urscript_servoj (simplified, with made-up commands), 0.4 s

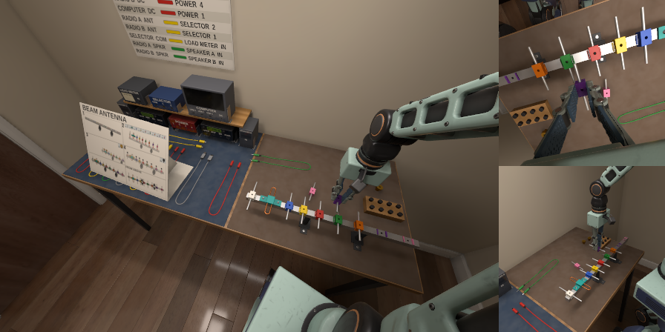R joints 9 12 26 126 -8 43 8, 387 94 155, 0 1 -100, -24 97 0, 19. Torso joints 346. Head 33 52. Camera -17 176 676, 52 34 -78, 55 -84 0
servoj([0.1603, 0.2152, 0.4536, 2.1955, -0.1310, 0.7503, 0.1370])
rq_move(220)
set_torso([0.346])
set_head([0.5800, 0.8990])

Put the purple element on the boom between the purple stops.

servoj([0.3652, 0.1717, 0.3637, 2.2636, -0.0898, 0.7153, -0.1975])
rq_move(235)
set_head([0.5772, 0.8990])
